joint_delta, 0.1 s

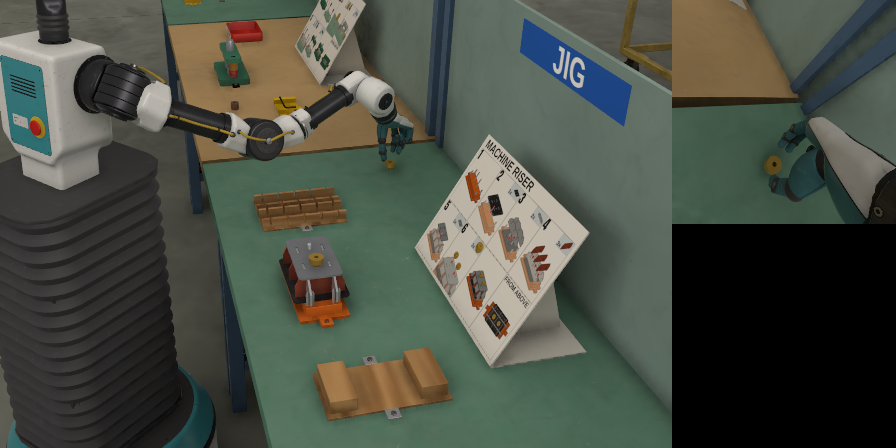R joints 56 27 54 27 -73 -16, 656 -468 47, 0 0 -100, 100 0 0, 43, tips 15 18 124, 23 76 126, 6 76 125, -10 40 66, -21 39 60. Torso joints 305. Base. Camera -1052 -1469 960, 71 49 -50, 57 -82 1

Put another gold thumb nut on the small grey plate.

R500499493500506497501t500500500i500500500m500500500r500500500l500500500 B500500500
